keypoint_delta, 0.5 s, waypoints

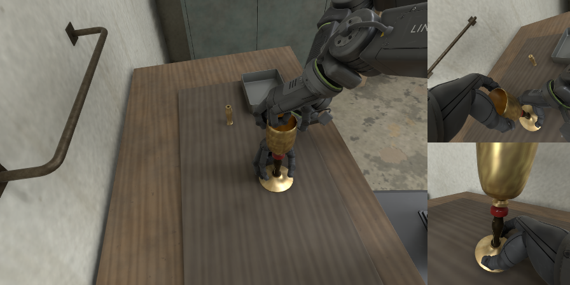R 92 547 381, 0 81 -59, -99 -9 -13, 48, tips 20 9 104, 20 66 105, 9 73 104, -8 35 49, -18 34 45. L 96 384 382, 1 100 -1, 96 -1 -27, 61, tips 13 -2 105, 20 -76 105, 5 -76 105, -8 -34 55, -18 -33 49. Camera 1316, -8 74 67, 99 10 0

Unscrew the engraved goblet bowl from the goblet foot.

R499509500489499499518503503t493505500i500501500m497494501r500499503l501500502 L499500498432501449560499555t500500500i500501500m500501501r500500500l501500501
